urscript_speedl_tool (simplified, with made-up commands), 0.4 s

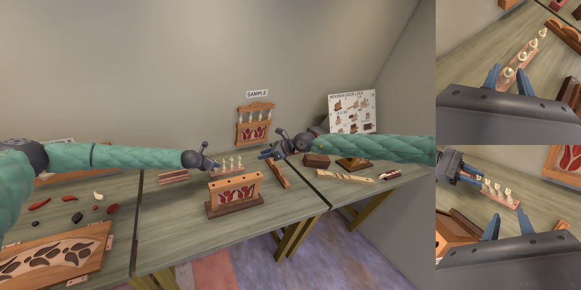R 222 515 619, -66 65 38, 50 0 86, 37. L -14 592 640, 52 64 56, 73 0 -68, 36. Camera 684, 0 59 81, 100 0 0

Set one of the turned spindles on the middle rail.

right: speedl(in_tool([0.049, 0.001, 0.182, -0.07, 0.00, 0.04]), a=5)
right: rq_move(170)
left: speedl(in_tool([0.001, 0.001, 0.004, 0.00, -0.01, 0.00]), a=5)
left: rq_move(254)
